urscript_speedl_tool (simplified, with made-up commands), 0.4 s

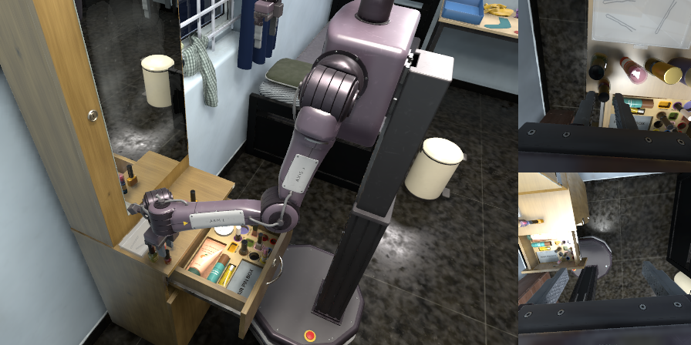R 60 488 1173, 0 100 0, 41 0 91, 110. L -208 942 648, 0 100 0, 41 0 91, 28. Base. Camera 1730, 6 68 73, 100 -8 0

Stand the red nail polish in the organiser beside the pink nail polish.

right: speedl(in_tool([0.000, 0.000, 0.000, 0.00, 0.00, 0.00]), a=5)
right: rq_move(0)
left: speedl(in_tool([0.003, -0.002, 0.049, 0.00, 0.00, 0.00]), a=5)
left: rq_move(190)
set_base([0.000, 0.000, 0.000])
